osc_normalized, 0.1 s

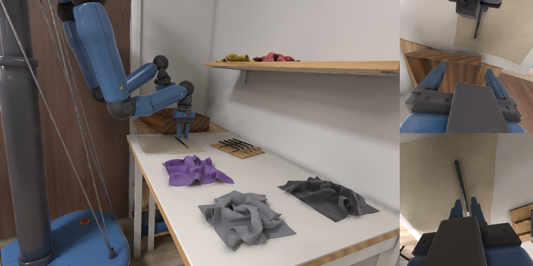R 489 -120 35, 0 0 -100, 99 -13 0, 24. L 489 29 148, 25 -4 -97, -96 14 -26, 94. Base. Camera -46 -1047 336, 55 80 -25, 83 -54 8

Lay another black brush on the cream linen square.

[0.018, -0.015, 0.011, 0.000, 0.000, 0.000, 0.49, 0.000, 0.000, 0.000, 0.000, 0.000, 0.000, -1.00, 0.000, 0.000, 0.000]
